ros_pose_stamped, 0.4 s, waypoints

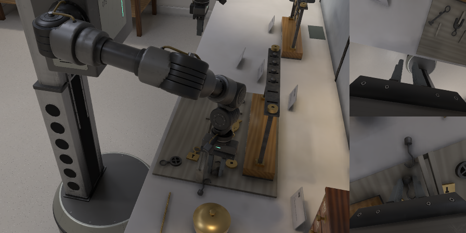R 537 -237 765, -4 -20 -98, -99 14 1, 26. L 375 329 982, 0 0 -100, -1 -100 0, 24. Base. Camera 578 -1038 1647, -17 75 -64, 97 23 1
right_pose: {position: {x: 0.5366, y: -0.2371, z: 0.7645}, orientation: {x: 0.654, y: -0.749, z: 0.065, w: 0.080}}
right_gripper: {position: 0.0264}
left_pose: {position: {x: 0.3749, y: 0.3292, z: 0.9816}, orientation: {x: 1.000, y: -0.004, z: 0.001, w: 0.000}}
left_gripper: {position: 0.0241}
base: {forward: 0.0000, left: 0.0000, turn_left: 0.000}

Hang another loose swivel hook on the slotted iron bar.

right_pose: {position: {x: 0.5371, y: -0.2362, z: 0.7643}, orientation: {x: 0.654, y: -0.749, z: 0.065, w: 0.080}}
right_gripper: {position: 0.0204}
left_pose: {position: {x: 0.3753, y: 0.3289, z: 0.9813}, orientation: {x: 1.000, y: -0.001, z: -0.002, w: -0.001}}
base: {forward: 0.0001, left: 0.0000, turn_left: 0.000}
